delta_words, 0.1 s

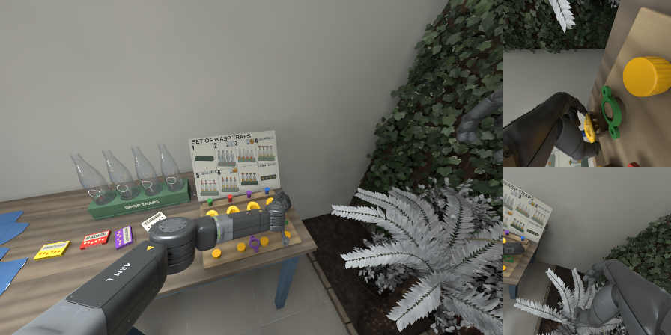R 438 163 295, 0 100 0, 9 0 100, 52, tips 15 13 124, 24 80 125, 7 80 125, -10 40 66, -21 39 59. L 96 601 538, -37 64 67, -87 2 -50, 35, tips 15 -11 125, 15 -79 125, 6 -44 74, -10 -41 66, -21 -40 59. Base. Head 0 36. Camera 644, 0 59 81, 100 0 0

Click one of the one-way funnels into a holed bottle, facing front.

R right 0 close 1t500500500i500500500m500500500r500500500l500500499 L right 0 close 16t500492499i501508499m500500497r500500497l500500497 B500500500 E501500
